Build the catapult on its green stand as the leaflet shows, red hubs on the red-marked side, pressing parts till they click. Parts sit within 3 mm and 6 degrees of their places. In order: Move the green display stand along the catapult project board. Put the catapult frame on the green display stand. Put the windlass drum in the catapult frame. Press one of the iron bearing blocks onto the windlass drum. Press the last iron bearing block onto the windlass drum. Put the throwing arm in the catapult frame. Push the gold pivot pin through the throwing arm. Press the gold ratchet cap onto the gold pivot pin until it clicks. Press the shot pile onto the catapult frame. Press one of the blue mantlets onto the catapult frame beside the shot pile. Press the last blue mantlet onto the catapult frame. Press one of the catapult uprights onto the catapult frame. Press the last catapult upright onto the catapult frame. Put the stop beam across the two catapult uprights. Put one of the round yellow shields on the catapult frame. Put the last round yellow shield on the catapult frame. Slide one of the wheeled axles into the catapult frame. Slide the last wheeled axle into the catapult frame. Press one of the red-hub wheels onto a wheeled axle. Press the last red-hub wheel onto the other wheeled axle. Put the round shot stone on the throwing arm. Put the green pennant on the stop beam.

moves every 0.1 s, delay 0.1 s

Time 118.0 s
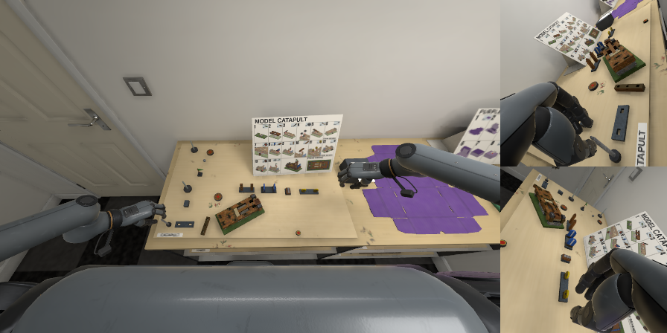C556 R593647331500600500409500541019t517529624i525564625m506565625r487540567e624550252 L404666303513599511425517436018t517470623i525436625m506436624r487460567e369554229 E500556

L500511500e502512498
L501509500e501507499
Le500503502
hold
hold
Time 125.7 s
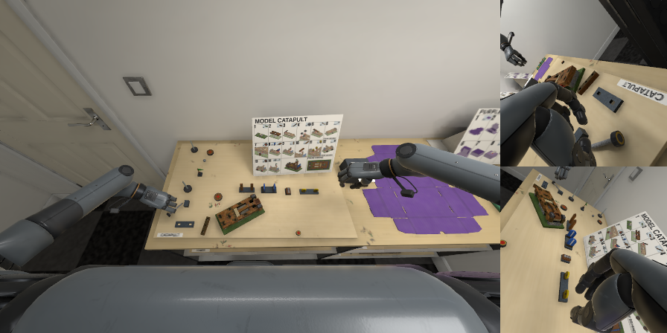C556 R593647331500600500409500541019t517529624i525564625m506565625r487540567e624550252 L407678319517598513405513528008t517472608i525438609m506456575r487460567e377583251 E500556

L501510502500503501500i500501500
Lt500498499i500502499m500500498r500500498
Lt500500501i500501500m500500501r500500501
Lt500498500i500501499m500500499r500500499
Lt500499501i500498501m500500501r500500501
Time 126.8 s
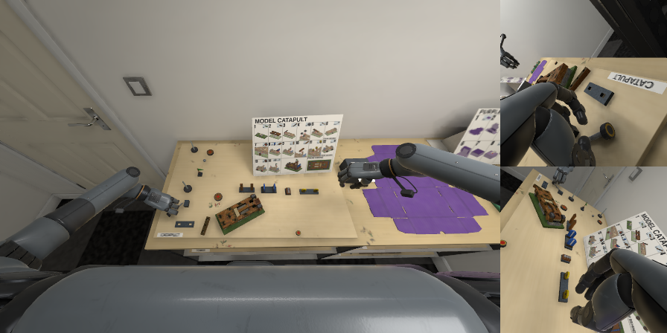C556 R593647331500600500409500541019t517529624i525564625m506565625r487540567e624550252 L407684320517598513406512532007t517470608i525438609m506456575r487460566e381588254 E500556

L500511500
L501508500
L500504500
hold
Lt500498501i500503500
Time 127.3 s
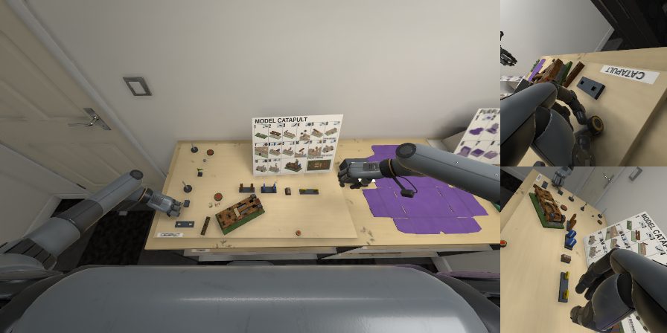C556 R593647331500600500409500541019t517529624i525564625m506565625r487540567e624550252 L406689320517598513406512531006t517470607i525438609m506456575r487460566e383591256 E500556

L501502499500500500500t500496501i500505500
Li500505500
Li499505500
L501502499t500498501i499505500
Lt500498500i499505500
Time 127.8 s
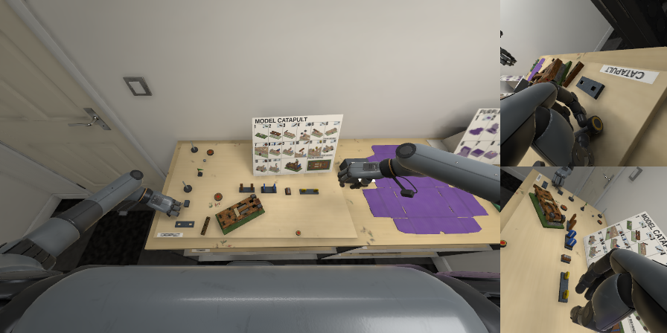C556 R593647331500600500409500541019t517529624i525564625m506565625r487540567e624550252 L406689320517598514406512531000t517466607i525443609m506456575r487460566e383591256 E500556

Lt500497500i499505499
Lt501500500i500502499
Lt501498498i500503497m500500498r500500498
Lt502495497i500505496m500500497r500500497
Lt501495498m500500497
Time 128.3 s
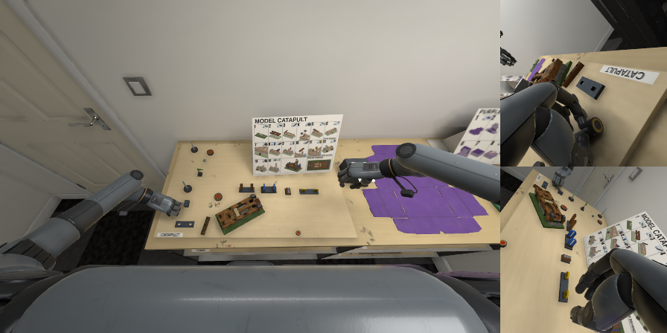C556 R593647331500600500409500541019t517529624i525564625m506565625r487540567e624550252 L407689320517598514406512531000t517465607i524447609m506456574r487460566e383591256 E500556

Lt501494499m500500497r500500497
Lt501495499m500500497r500500497
L501498500m500500497
L501495500m500500497r500500497
L500492500t502496499i500504499m500500497
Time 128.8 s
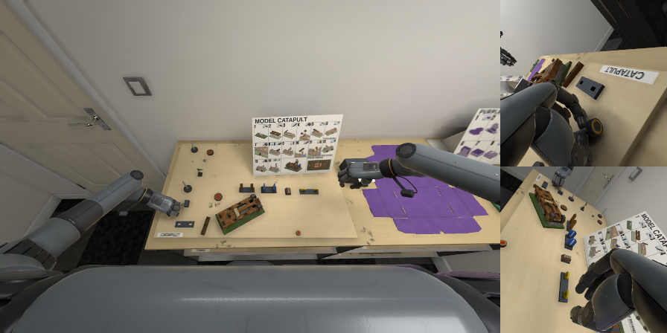C556 R593647331500600500409500541019t517529624i525564625m506565625r487540567e624550252 L407689319517598514406512531000t516464607i524447608m506456569r487460561e383591256 E500556

L499491500t502498499i500502499m500500497r500499497
L499491500t501499500r500499499
L500492500i500502499r500499500
L500494500m500500501
L500498500r500500501
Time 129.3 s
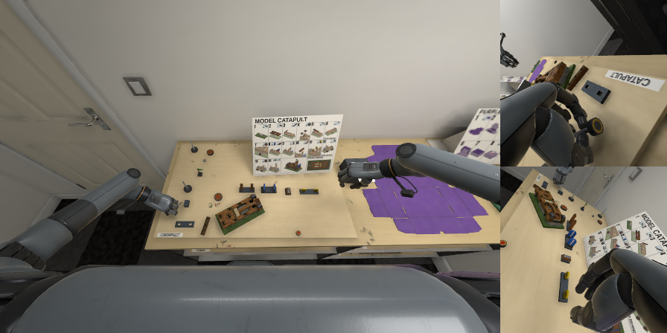C556 R593647331500600500409500541019t517529624i525564625m506565625r487540567e624550252 L407685319517598514406512531000t517465607i524447609m506456565r487459558e381589254 E500556

hold
hold
L500492500
L500482500e491486496
L501471499500499500500
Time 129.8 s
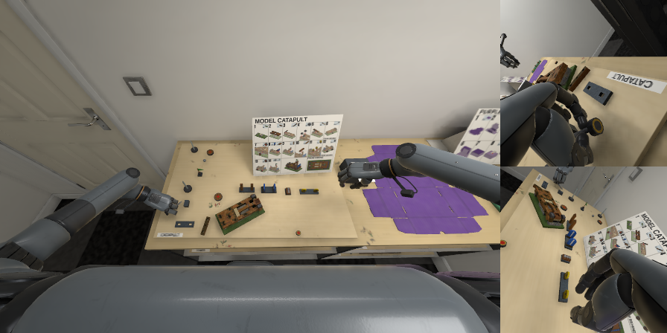C556 R593647331500600500409500541019t517529624i525564625m506565625r487540567e624550252 L407683319517598514406512531000t517465607i524447609m506456567r487459559e381588253 E500556

L506465499500496500500t501497499i500503499m500500501r500500501
L525472499500490501500
L544482498500485501500t501496498i500504498r500499500
L553491497501483501500t501495498m500500499r500499498e495491488
L556497498501482501500i500505497m500500498e498496493
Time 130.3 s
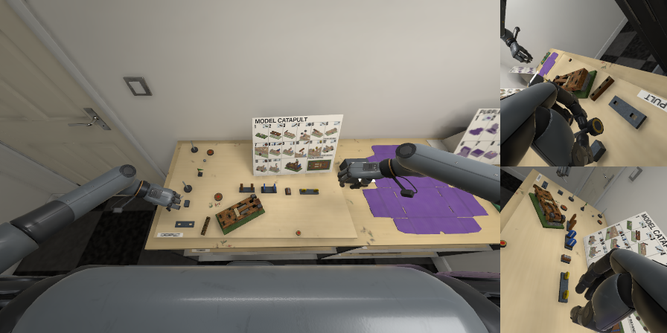C556 R593647331500600500409500541019t517529624i525564625m506565625r487540567e624550252 L417669319513598516402511518000t517465607i524447609m506456567r487459560e374578246 E500556

L557500498501482501500t501494498m500500497r500499498
L556500498501482500500i499506497
L555499498501483500500m500499498r500500499
L554499498501483500500r500500499e519538484
L555499498501483500500e534554473
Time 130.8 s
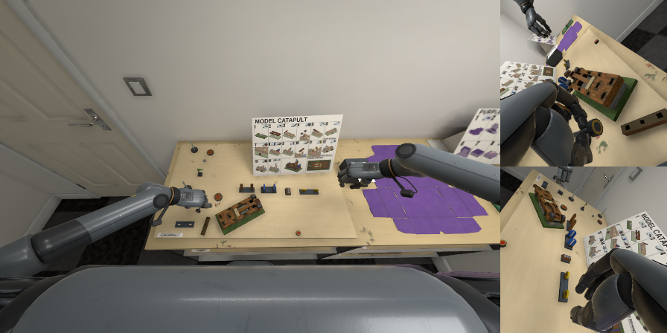C556 R593647331500600500409500541019t517529624i525564625m506565625r487540567e624550252 L447669318505598519401508485000t516464607i524448609m506456564r486457557e376581244 E500556

L556500498501482501500
L556500498501481502500
L556500498501481502500
L557500499500481502500
L557501499500481502500
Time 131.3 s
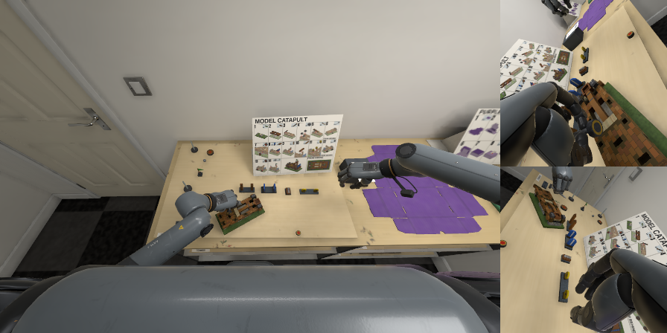C556 R593647331500600500409500541019t517529624i525564625m506565625r487540567e624550252 L477668317498598520412508454000t516464607i524448609m506455564r486457557e402610229 E500556

L557501498500481502500
L558500498500482502500e566513494
L559500498500482502500e550508511
L558500498500482502500e539505523
L557503498500482501500e535503531
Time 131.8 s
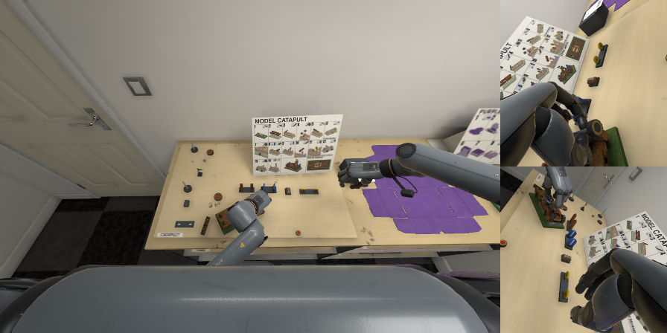C556 R593647331500600500409500541019t517529624i525564625m506565625r487540567e624550252 L508668317489598516433505426000t516464607i524448609m506455564r486457557e437620226 E500556

L555508498499483501500e534501536
L540519498500488500500e522500535
L521530499500493500500e506499531
L507532499e497499526
L501526500e494499520
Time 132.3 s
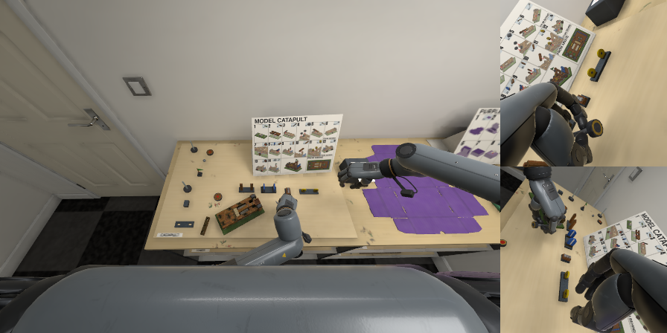C556 R593647331500600500409500541019t517529624i525564625m506565625r487540567e624550252 L531676316483598513455503411000t516464607i524448609m506455564r486457557e451621244 E500556

L498520500e494499514
L499515499t503495498i500505497e496499510
L500509499t502497499i500503498e498499506
Lt502498499i500502498m500500501r500501501
L500500500m500501502r500501502
